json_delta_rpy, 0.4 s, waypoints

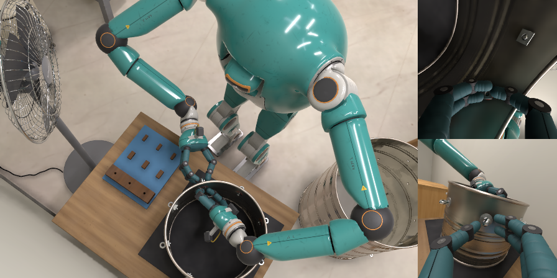R 419 133 133, 50 86 1, 81 -48 33, 23, tips 0 -20 146, 12 19 147, -12 19 146. L 442 165 131, -14 -90 -41, 39 -43 82, 3, tips 0 13 130, 12 -1 127, -12 -13 132. Base. Camera 644 344 1253, -27 -24 -93, -74 68 4

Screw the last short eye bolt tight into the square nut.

{"right": {"position": {"x": 1.9, "y": -1.4, "z": 4.7}, "rotation": {"roll": -30.4, "pitch": -41.1, "yaw": 11.3}, "thumb": {"thumb_x": 0.0, "thumb_y": -0.2, "thumb_z": 0.1}, "index": {"index_x": 0.0, "index_y": -0.1, "index_z": 0.0}, "middle": {"middle_x": 0.0, "middle_y": -0.4, "middle_z": 0.1}}, "left": {"position": {"x": -0.6, "y": -0.7, "z": 0.3}, "grip": 0.00, "thumb": {"thumb_x": 0.0, "thumb_y": -9.3, "thumb_z": -6.1}, "index": {"index_x": 0.0, "index_y": 0.3, "index_z": -0.2}, "middle": {"middle_x": 0.0, "middle_y": 11.5, "middle_z": -5.6}}, "base": {"forward": -0.1, "left": 0.0, "turn_left": 0.0}}
